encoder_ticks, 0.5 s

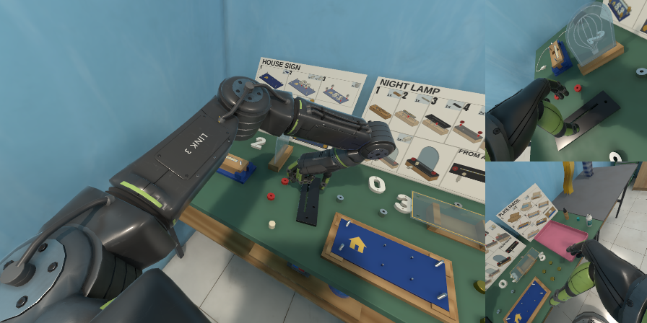R joints 77 115 -36 138 -82 76 -65, 323 -365 1106, 55 52 -65, 46 -84 -28, 96, tips 15 -12 123, 21 106 124, 4 106 125, -13 107 122, -28 104 102. L joints 99 13 -115 69 90 -105 155, 540 170 850, 3 1 -100, 23 -97 0, 65, tips 15 -6 125, 24 -87 125, 6 -87 125, -9 -40 66, -21 -39 59. Torso joints 329. Base. Head 39 41. Camera 87 51 1306, 58 47 -66, 63 -78 0
2927,3352,1639,3619,1112,2908,1309,96,15,-12,123,21,106,124,4,106,125,-13,107,122,-28,104,102,3175,2194,739,2828,3072,851,3813,65,15,-6,125,24,-87,125,6,-87,125,-9,-40,66,-21,-39,59,329,0,0,2048,2490,2518

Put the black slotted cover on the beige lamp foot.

2926,3352,1639,3619,1112,2909,1309,96,15,-12,123,21,106,124,4,106,125,-13,107,122,-28,104,102,3118,2134,743,2707,3087,837,3814,66,15,-6,125,23,-87,125,6,-87,126,-9,-40,66,-21,-39,59,329,0,0,2048,2489,2518
